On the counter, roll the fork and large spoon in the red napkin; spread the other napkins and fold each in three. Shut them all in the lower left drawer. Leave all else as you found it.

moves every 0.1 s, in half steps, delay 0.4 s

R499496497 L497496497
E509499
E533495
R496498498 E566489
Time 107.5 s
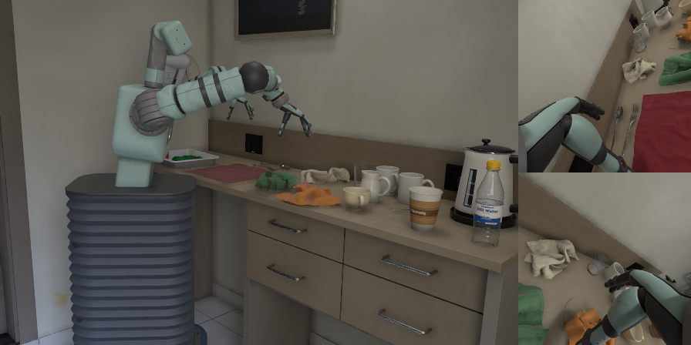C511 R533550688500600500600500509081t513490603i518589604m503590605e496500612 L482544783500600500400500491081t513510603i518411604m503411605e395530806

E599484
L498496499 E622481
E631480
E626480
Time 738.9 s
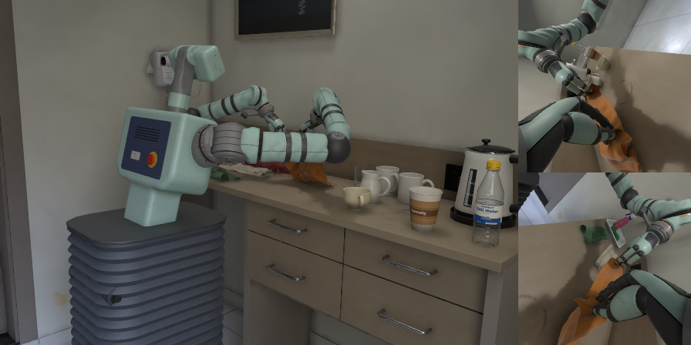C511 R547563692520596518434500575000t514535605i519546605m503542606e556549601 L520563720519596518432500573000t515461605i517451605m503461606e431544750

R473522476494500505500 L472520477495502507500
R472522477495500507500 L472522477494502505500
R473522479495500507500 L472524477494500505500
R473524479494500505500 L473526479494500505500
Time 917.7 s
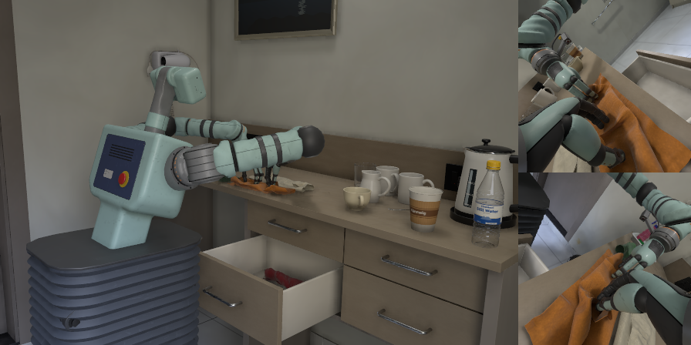C511 R516597686500600500426500567000t512542604i517554605m504552605e536544600 L495597707500600500426500568044t512489605i518432606m503432605e408550741

hold
hold
L499498499
Lt501500500
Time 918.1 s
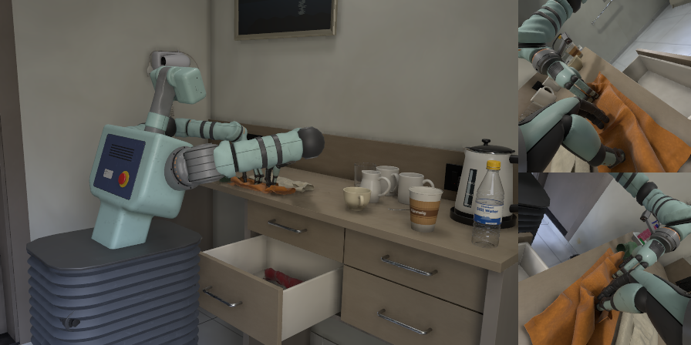C511 R516598686500600500426500567000t512542604i517554605m504552605e536545600 L495598708500600500426500568044t512489605i518432606m503432605e408551741

Rt501506497i500495498m500499499 Lt501500499
R500498497t500484502i500505500m500509500
Rt500471501i500513500m500515500
Rt501472500i500515500m500515500
Rt500478499i500510500
Rt500487499m500504500
Rt500494499
Rt500498500 Lm500500499
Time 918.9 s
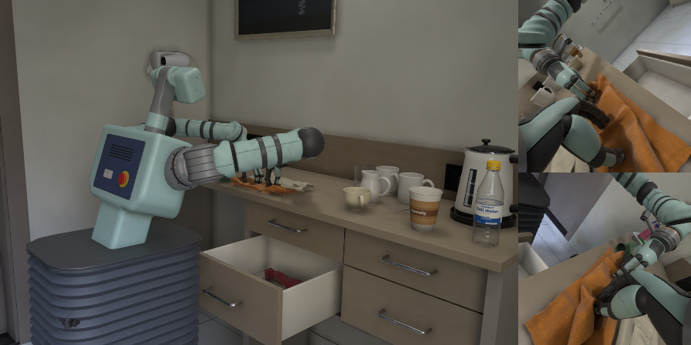C511 R516598686500600500426500567013t513533605i518558605m504558605e536545600 L495598708500600500426500568044t513489604i518432606m503432605e408551741

Lt500500501
hold
R499496499 L499498499
R500496497 Li500501500m500500501
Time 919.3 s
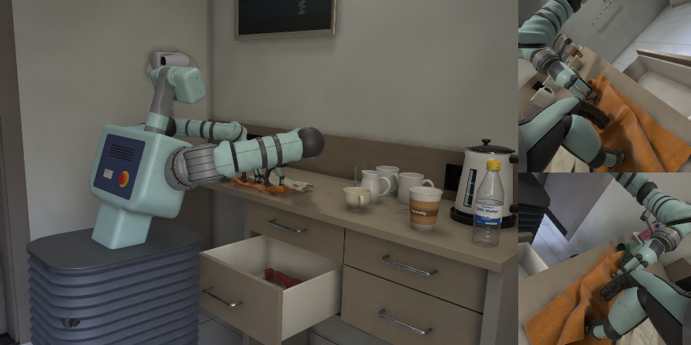C511 R516598686500600500426500567045t513511604i518568605m504568605e536545600 L495598708500600500426500568044t513489604i518432606m503432605e408551741

R502496496
R502498496
R502498496 Lt500500499
R502498496
R502498496 Lt499500499i499501499
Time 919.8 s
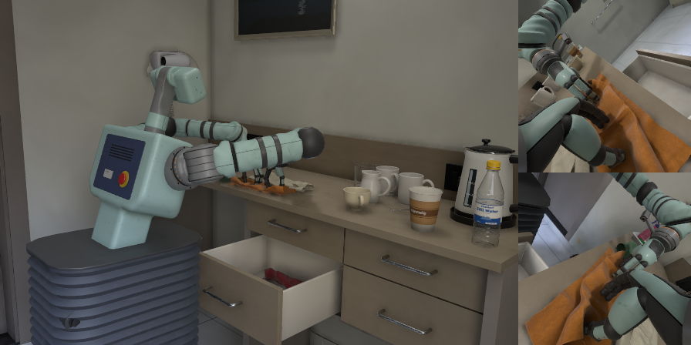C511 R517598686500600500426500567044t513511604i518568605m504568605e536545600 L495598708500600500426500568044t513489605i518432606m503432605e408551741

R502496496
R502496496
R502498496 Lt500500501i500499501
R502498496
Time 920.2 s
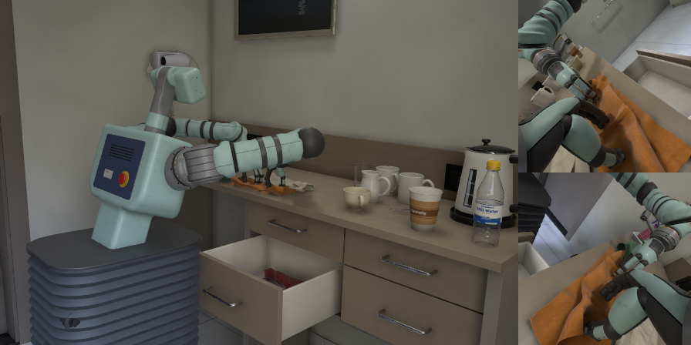C511 R517598685500600500426500567044t513511604i518568605m504568605e536545599 L495598708500600500426500568044t513489604i518432606m503433605e408551741

R502496496 L499500499
R503496495
R503498495
hold
